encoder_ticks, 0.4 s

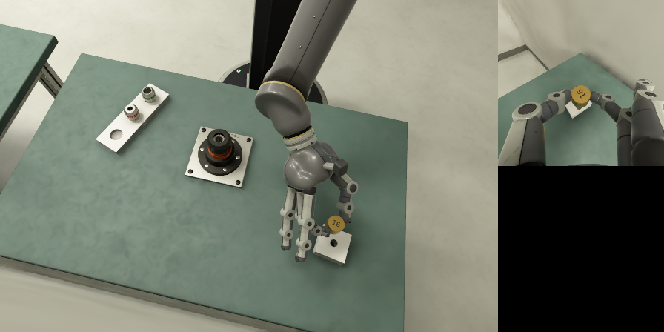R joints -9 54 -21 103 108 58 -69, 775 52 134, 68 45 -58, 56 -83 1, 29, tips 0 -28 175, 30 104 173, 0 24 177, -30 104 173. Torso joints 852. Camera 934 -148 765, -40 3 -92, -2 100 5
1944,2657,1806,3225,3272,2712,1261,29,0,-28,175,30,104,173,0,24,177,-30,104,173,852

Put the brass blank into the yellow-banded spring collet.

1987,2569,1768,3381,3280,2767,1190,14,0,-14,171,30,108,170,0,4,170,-30,101,174,852
